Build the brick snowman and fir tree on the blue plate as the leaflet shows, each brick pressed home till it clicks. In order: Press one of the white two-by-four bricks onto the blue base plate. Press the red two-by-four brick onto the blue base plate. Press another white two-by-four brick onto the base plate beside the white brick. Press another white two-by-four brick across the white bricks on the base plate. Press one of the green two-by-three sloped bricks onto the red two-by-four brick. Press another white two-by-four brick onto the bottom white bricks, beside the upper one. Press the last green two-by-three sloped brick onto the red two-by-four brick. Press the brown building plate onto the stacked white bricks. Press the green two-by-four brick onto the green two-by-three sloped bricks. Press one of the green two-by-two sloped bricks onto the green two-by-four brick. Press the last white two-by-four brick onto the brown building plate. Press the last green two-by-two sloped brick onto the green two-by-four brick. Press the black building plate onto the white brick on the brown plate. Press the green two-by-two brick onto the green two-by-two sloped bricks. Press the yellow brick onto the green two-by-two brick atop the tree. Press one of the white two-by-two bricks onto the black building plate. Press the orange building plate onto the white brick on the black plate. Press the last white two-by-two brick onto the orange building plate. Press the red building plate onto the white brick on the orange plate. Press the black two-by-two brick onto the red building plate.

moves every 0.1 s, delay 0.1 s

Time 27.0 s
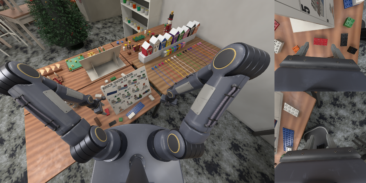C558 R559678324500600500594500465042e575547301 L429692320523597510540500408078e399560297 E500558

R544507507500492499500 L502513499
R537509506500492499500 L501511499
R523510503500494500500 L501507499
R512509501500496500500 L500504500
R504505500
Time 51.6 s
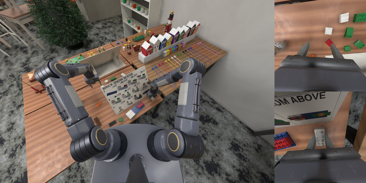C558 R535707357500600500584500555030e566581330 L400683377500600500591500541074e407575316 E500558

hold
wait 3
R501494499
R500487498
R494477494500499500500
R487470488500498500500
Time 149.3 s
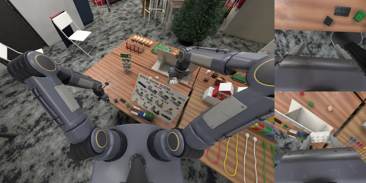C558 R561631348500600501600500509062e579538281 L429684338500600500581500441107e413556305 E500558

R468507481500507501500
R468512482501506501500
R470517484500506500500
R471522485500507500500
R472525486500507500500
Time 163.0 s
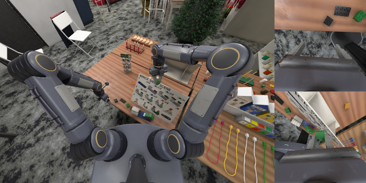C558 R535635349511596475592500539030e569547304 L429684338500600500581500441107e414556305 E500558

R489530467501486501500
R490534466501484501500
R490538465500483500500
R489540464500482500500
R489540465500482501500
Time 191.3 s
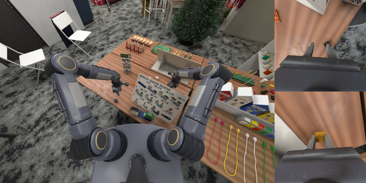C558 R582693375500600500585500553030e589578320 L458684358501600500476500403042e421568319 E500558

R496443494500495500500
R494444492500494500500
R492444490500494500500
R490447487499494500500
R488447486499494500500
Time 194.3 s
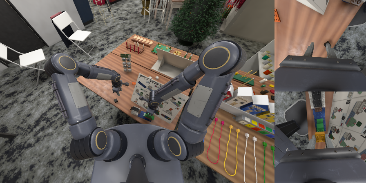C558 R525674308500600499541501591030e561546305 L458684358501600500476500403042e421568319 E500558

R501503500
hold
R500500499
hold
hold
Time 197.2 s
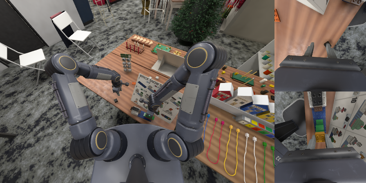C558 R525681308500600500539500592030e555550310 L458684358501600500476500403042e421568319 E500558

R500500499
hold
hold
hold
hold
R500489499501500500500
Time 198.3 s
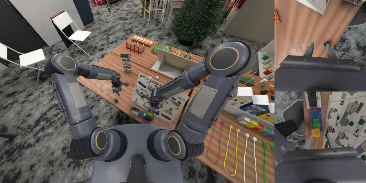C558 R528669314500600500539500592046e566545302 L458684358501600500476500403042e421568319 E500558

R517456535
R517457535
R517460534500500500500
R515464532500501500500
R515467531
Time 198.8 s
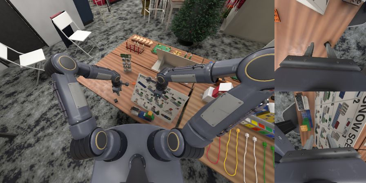C558 R536648332500600500540500591046e578541288 L458684358501600500476500403042e421568319 E500558

R515471529500501499500
R515474529500501499500
R515478529500502500500
R517482532
R519487535500502500500
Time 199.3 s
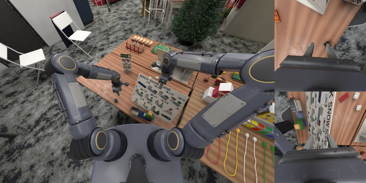C558 R544635347500600500543500590046e580541287 L458684358501600500476500403042e421568319 E500558

R520497537500502500500
R520508538
R518518535501502500500
R517524531e505523528
R517531530501502499500
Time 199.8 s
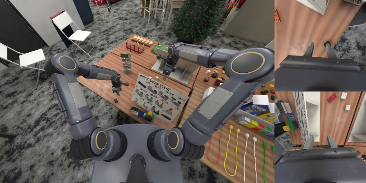C558 R553638366499600500546501589046e581548297 L458684358501600500476500403042e421568319 E500558

R515536529
R515542529
R515546529500501500500
R514547528
R513550527501501500500
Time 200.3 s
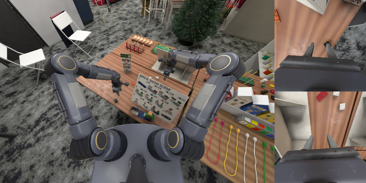C558 R561658381500600499547501588046e583562313 L458684358501600500476500403042e421568319 E500558

R513550527
R513549526501501500500
R513550527
R513548525
R512545523
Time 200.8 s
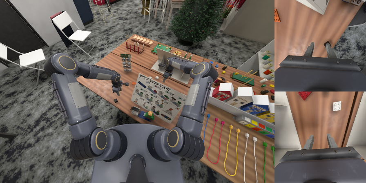C558 R568684396500600499548501588046e581585326 L458684358501600500476500403042e421568319 E500558

R509535519
R506526514
R504515509
R502506504
hold
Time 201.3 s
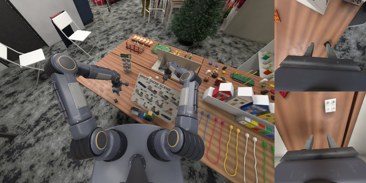C558 R572699403500600500548500588046e577605332 L458684357501600500476500403042e421568318 E500558

hold
hold
hold
R499499499
R498499498
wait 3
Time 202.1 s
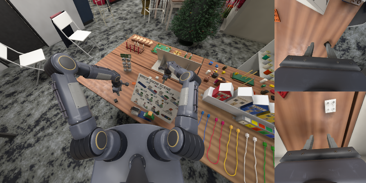C558 R572699403500600500548500588046e576606333 L458684358501600500476500403042e421568318 E500558

B501500501
B509504504
B523510510
R499500501 B535515515
L498502502500500500500 B539516516
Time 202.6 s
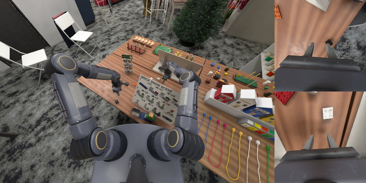C558 R571699405500600501548500588046e577606332 L458683359500600500476500403042e422568319 E500558

B531513513
B516507506
hold
hold
hold
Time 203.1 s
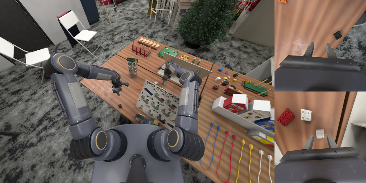C558 R572699403500600500548500588046e577605333 L459683357500600500476500403042e421567318 E500558

hold
hold
hold
hold
hold
R500507499
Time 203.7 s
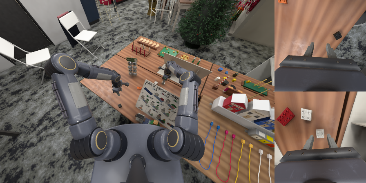C558 R572699404500600500548500588046e576606333 L458684357500600500476500403042e421568318 E500558

R500515499500501500500
R500519498
R500515499500501500460
R500509499500500500460
R500503499501500500460
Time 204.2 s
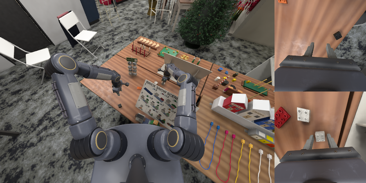C558 R572706404500600500549501587046e575612333 L458684357500600500476500403042e421568318 E500558

R500500499501500500460
R500499499500500500469
hold
hold
hold
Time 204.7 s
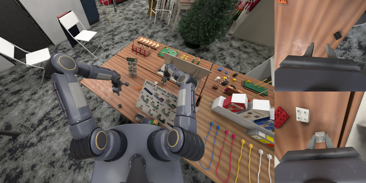C558 R572707404500600500549500587030e575613333 L458684357500600500476500403042e421568318 E500558

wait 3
R500493498
R500485498500499500500
R500473498500496500500
R498463498500492500500
R497451497500489500500
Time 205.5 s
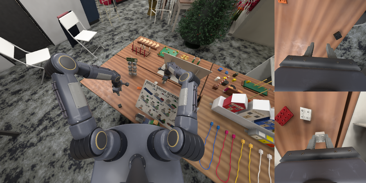C558 R572700403500600500546500589030e576608333 L458684357500600500476500403042e421568318 E500558

R497445494500487500500
R496442492500487500500
R494442489500487500500
R491444486500487500500
R488444483500486500500
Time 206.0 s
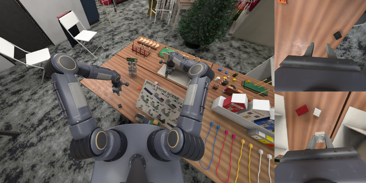C558 R570672400500600500525500597030e579587328 L458684357500600500476500403042e421568318 E500558

R486446479499486500500
R484449475499487500500e504466479
R481452471500487500500e505466476
R478456466500487500500
R475461462499487500500
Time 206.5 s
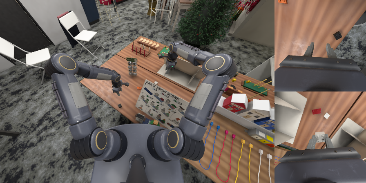C558 R562646388500600501501499600030e582567316 L458684358500600500476500403042e421568319 E500558

R473466459499487500500
R472472457500487500500
R470477455500487500500
R468483453499486500500
R467489452499486500500
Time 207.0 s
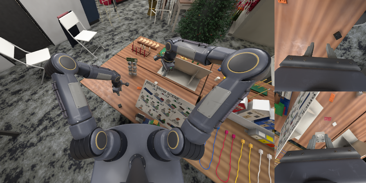C558 R547631367501600501478499597030e582550301 L458684358500600500476500403042e421568319 E500558

R467494451499487501500
R467499450500487501500
R468504451500487500500
R468509452499487500500
R468514452499486500500
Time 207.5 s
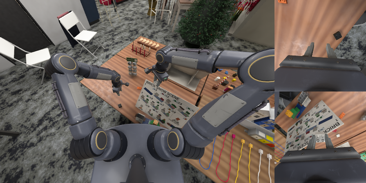C558 R531630343501600501455500589030e580542289 L458684358500600500476500403042e421568319 E500558

R469518453500486501500
R471524455500487501500
R472529457500487500500
R474534462499487500500e486508525
R476539464500487500500e481512531
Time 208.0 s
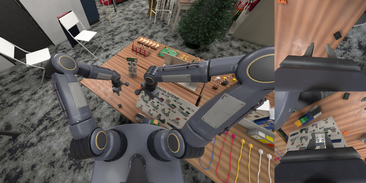C558 R516642320501600501435500576030e575540289 L459684358500600500476500403042e421568319 E500558

R479544469500487501500e475515536
R482549473500486501500e468518538
R487551479500487500500
R491553484500487500500
R494548489500487500500
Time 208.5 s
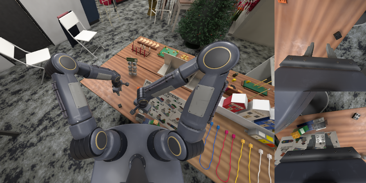C558 R507667306501600500419500559030e561548307 L459684358500600500476500403042e421568319 E500558

R497539494500487500500
R499528497501490501500
R500517499501493501500
R500508499
R500503500
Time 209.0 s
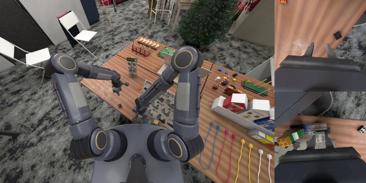C558 R506683304500600500410500543030e547559318 L459684358500600500476500403042e422568319 E500558

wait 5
R501500499
hold
hold
hold
R502503499
R502507500
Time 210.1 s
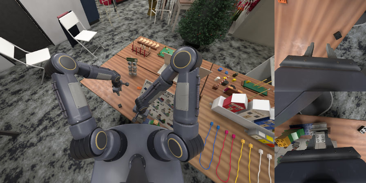C558 R506683304500600500410500543030e546559319 L459684358500600500476500403042e421568319 E500558

R502508500
R501506499
R500505499
R500505499
R500506500
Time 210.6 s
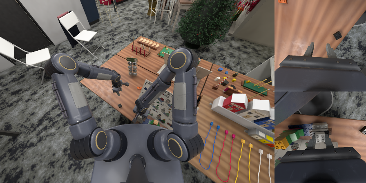C558 R506687305500600500410500543030e544561321 L459684358500600500476500403042e421568319 E500558

R500507499
R500509499
R500511499
hold
hold
R500506499
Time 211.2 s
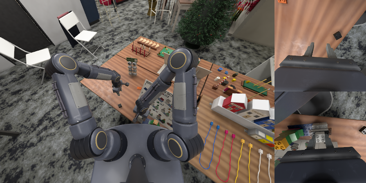C558 R506687305499600501410499543030e544561321 L458684358500600500476500403042e421568319 E500558

R500501499
R500498499
R500496499500500499500
hold
hold
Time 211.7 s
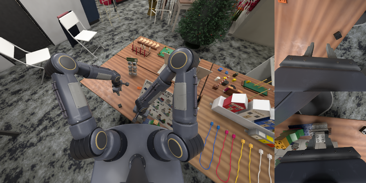C558 R506686304500600500410500543030e544561320 L459684358500600500476500403042e422568319 E500558

hold
R501501500
R501502500
R500504499
R500505499
R500506499
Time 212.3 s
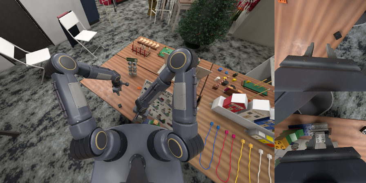C558 R506687305500600500410500543030e544561320 L459684358500600500476500403042e421568319 E500558

R501506499
R501506499
R501507500
hold
hold
R501503500
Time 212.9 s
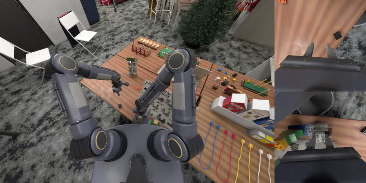C558 R506688305500600500410500543030e543562321 L459684358500600500476500403042e422568319 E500558

R501500500500500500512
hold
hold
hold
R500499499
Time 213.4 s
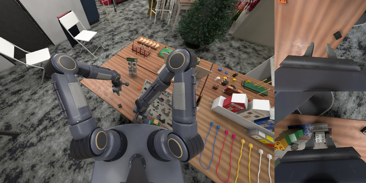C558 R506688305500600500410500543042e544562321 L459684358500600500476500403042e421568319 E500558

hold
hold
hold
R500490499 L501496500500500500504
R502480500 L503493501
R509473508501502500500 L507491503
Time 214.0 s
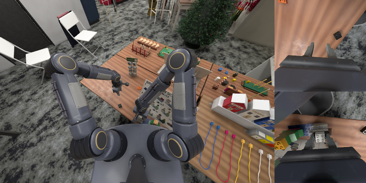C558 R506686305500600500410500543042e544561320 L459683358500600500476500403042e422567319 E500558

R517472516500504500500 L510491506
R524467525500506500500 L514492509
R527463529500507500500 L517493510
R529461531500508500500 L519495511
R528461530500508500500 L518497511
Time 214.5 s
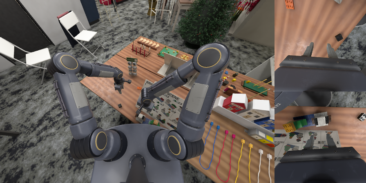C558 R515670314500600500413500550042e564551310 L464679362500600500476500403046e424567320 E500558

R528460531500508500500 L518499512
R527461530500509500500 L518500511
R526462529500509500500 L519501511
R524464527501508499500 L518501512
R522467524501506499500 L518501512
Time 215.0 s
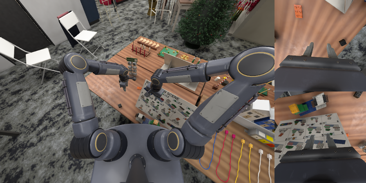C558 R529650330500600500422500563042e580544294 L473679368500600500476500403046e431571324 E500558

R520471522500506500500 L517502511
R521474523500506500500 L518503511
R522479523500506500500 L518504512
R525486524500506499500 L517505512
R526495525500506500500 L517505511
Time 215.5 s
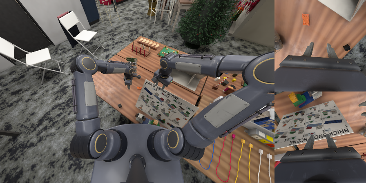C558 R540636343500600500429500571042e583542287 L483681374500600500476500403046e438576328 E500558

R527505526500506500500 L517506511
R528513526500507500500 L517507511
R528524524500508500500e511518521 L516508511
R527532523501508500500 L516508510
R527540523501508500500 L516509510
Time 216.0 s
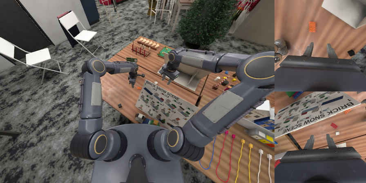C558 R554639356500600500438500579042e587548293 L491684381500600500476500403046e446584332 E500558

R525545522500509500500 L515511510
R524547521500509500500 L514513509
R524548521501509499500 L513514508
R525546522501508499500 L511516507
R525544522501508500500 L509517506
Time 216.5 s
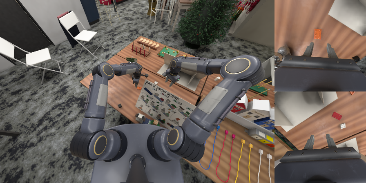C558 R567663368500600500451500587042e591561306 L499691386500600500476500403046e454593334 E500558

R523539520501507500500 L506516504
R518532516500505500500 L503513501
R511523511500504499500 L500509500
R507515506 L500506500
R502506502 L499502500
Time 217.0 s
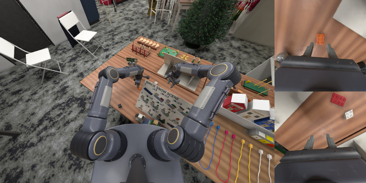C558 R578682378500600499461501592042e593577316 L502698388500600500476500403046e458600335 E500558

R500501500501500500500
R499499499
hold
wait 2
R498498499
L498499498
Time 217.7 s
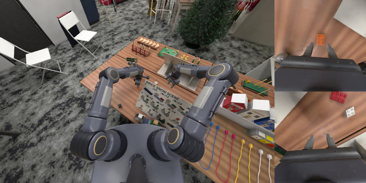C558 R579684378500600500462500592042e593578317 L502699388500600500476500403046e458601335 E500558

R498498499
hold
hold
hold
L500506500
L500513500
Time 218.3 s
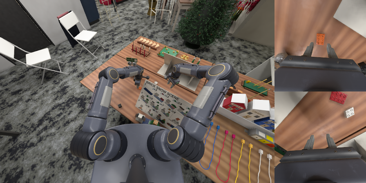C558 R578684378500600500462500592042e593578317 L502699388500600500476500403046e458601335 E500558

L500517499
L499516499
L499513498
L499508499500500500460
L500504499500499500460
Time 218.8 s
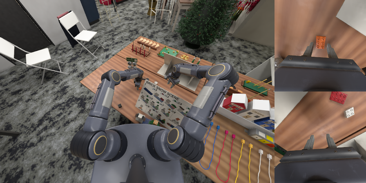C558 R578684378500600500462500592042e593578317 L502707388500600500476500403046e460606336 E500558

L500502499500499500460
L499500499500500500460
L499499499500501500469
hold
hold
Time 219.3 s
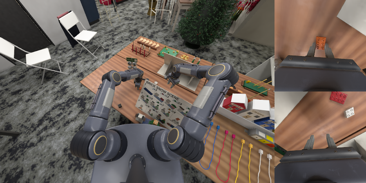C558 R578684378500600500462500592042e593578317 L502708388500600499476500403031e460608336 E500558

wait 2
L499494499
L498486499
L495476497501506500500
L491469494500513500500
L481465487500518500500e473469498
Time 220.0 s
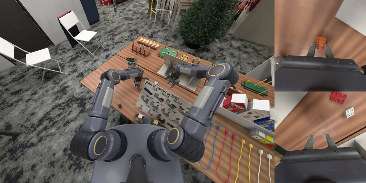C558 R578684378500600500462500592042e593578317 L501703388500600500473500404031e459603336 E500558

L473466481500519500500
L466469475500520500500
L465472471499520500500
L466477467499520500500
L466479464499520500500
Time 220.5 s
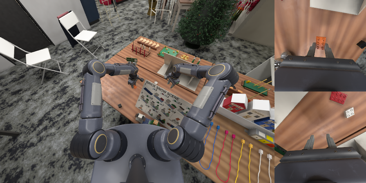C558 R578684378500600500462500592042e593578317 L488687378500600500443500418031e442584332 E500558

L469482461500520500500
L472484458500521500500
L478486455499520500500
L483488453499520500500
L491490450499520500500e484481481
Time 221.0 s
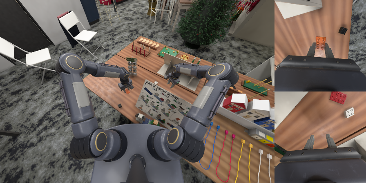C558 R578683379500600500462500592042e593578317 L474678358500600500417500444031e426569321 E500558

L499491449500520500500e490484484
L507493449500520500500
L515495450500521500500
L523498454499520500500
L528499456499520500500
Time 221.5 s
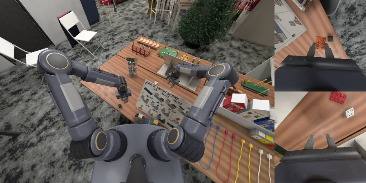C558 R578683379500600500462500592042e593578317 L475674333500600501403500477031e423560314 E500558

L532500460500520500500
L536502462500521500500
L539504466500520500500
L540505470500520500500
L536506475500520500500
